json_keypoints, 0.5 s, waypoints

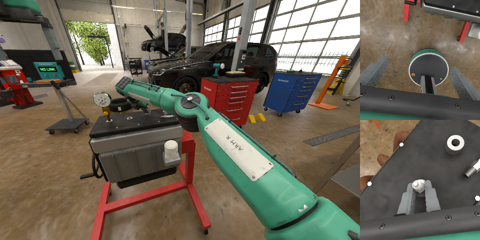R 847 -51 37, 41 -40 -82, -69 -72 0, 17. L 615 238 335, 0 0 -100, 0 -100 0, 110. Camera 143 -27 335, 84 -28 -47, -32 -95 0
{"right": {"points": [797.6, -3.6, 135.5, 859.6, -37.9, 37.0, 834.2, -64.5, 37.1]}, "left": {"points": [615.1, 238.2, 455.4, 614.8, 173.1, 335.5, 614.7, 303.1, 335.3]}}

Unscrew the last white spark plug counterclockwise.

{"right": {"points": [788.5, -11.9, 136.0, 850.3, -43.1, 37.4, 838.9, -59.5, 37.5]}, "left": {"points": [614.3, 237.0, 456.0, 614.0, 172.1, 335.9, 614.0, 302.1, 336.1]}}
